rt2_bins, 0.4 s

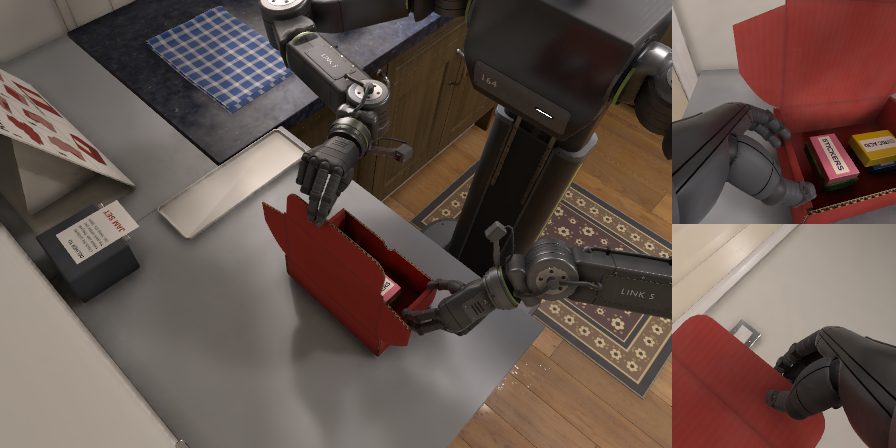R 587 -34 246, 77 27 -58, 54 20 82, 7, tips 13 28 104, 20 51 105, 6 43 105, -8 33 49, -18 34 44. L 497 112 72, 2 -68 -74, -99 -9 5, 52, tips 17 -9 105, 21 -73 105, 5 -73 105, -8 -34 52, -18 -33 48. Base. Camera 886 275 841, -42 -39 -82, -70 71 2

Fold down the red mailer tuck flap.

0 116 128 119 128 128 128 255 128 128 128 128 128 128 128 128 128 128 129 128 128 128 128 128 127 128 128 128 128 78 128 128 128 128 127 128 128 128 128 128 128 128 128 128 128 128 128 128
